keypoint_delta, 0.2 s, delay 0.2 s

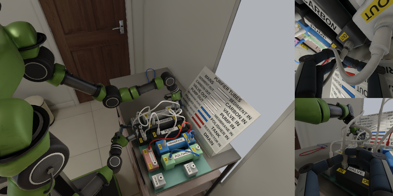R -70 787 578, 63 -12 77, 77 -8 -64, 4, tips 0 -10 125, 12 11 130, -12 12 131. L 209 800 682, 19 72 -66, 59 46 67, 0, tips 0 6 126, 12 -15 131, -12 3 125. Base. Camera 1757, 1 70 72, 100 -1 0

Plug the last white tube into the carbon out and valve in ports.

R500500501504500497497501503t500519485i500481488m500480487 L501498498511512516488495489t500515504i500496500m500478505 B500500500
